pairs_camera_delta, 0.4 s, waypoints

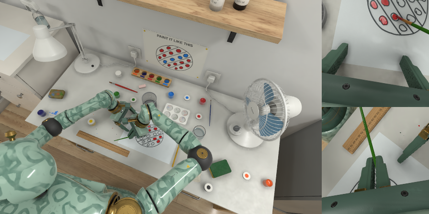R -155 148 927, -49 61 62, -48 -79 39, 5. L -166 82 1005, 49 58 65, -41 81 -42, 96. Base. Camera 1700, 1 -46 -89

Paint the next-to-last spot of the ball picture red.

R: position x=-5 y=-4 z=+3 rotation rx=-0.1 ry=-0.1 rz=+0.0 grip=-4 | L: position x=-1 y=+2 z=+5 rotation rx=+0.1 ry=-0.5 rz=+0.2 | base forward=+0 left=+0 turn_left=+0.0
